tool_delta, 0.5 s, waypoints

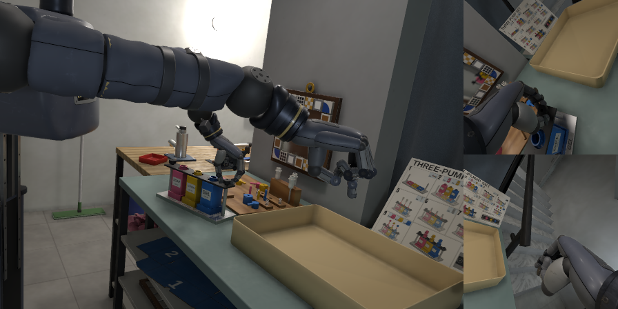R 206 160 552, 43 90 -1, 90 -43 -5, 0, tips 21 44 80, 18 47 124, 6 44 75, -10 40 66, -22 39 60. L 26 327 1088, -1 100 0, -100 -1 -7, 17, tips 16 -31 124, 23 -63 125, 6 -62 125, -10 -40 60, -21 -41 54. Base. Camera 456, 3 22 97, 99 -12 0

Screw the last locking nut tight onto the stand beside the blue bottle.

R500500500t500500500i500501501m500500500r500500500l500499500 L500501500500500594485t499490497i499506498m500506498r499498496l500499497 B500500500
